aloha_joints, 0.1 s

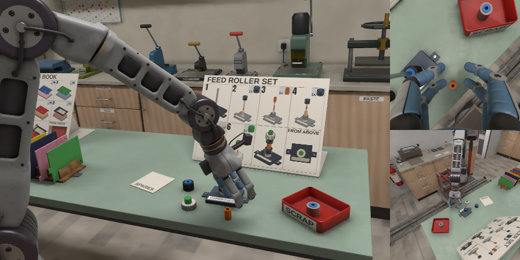R joints 45 12 119 -1 28 91, 686 -374 66, 25 -26 -93, -71 -70 1, 35, tips 19 -26 146, 18 26 146, -18 26 147, -18 -25 146. Torso joints 279. Camera -91 -617 552, 85 38 -35, 38 -92 -8
[0.788, 0.204, 2.083, -0.012, 0.482, 1.581, 0.28, 0.019, -0.026, 0.146, 0.018, 0.026, 0.146, -0.018, 0.026, 0.147, -0.018, -0.025, 0.146, 0.279]

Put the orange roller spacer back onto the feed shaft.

[0.775, 0.187, 2.126, -0.015, 0.465, 1.589, 0.28, 0.019, -0.026, 0.146, 0.018, 0.027, 0.146, -0.018, 0.026, 0.147, -0.018, -0.026, 0.146, 0.279]
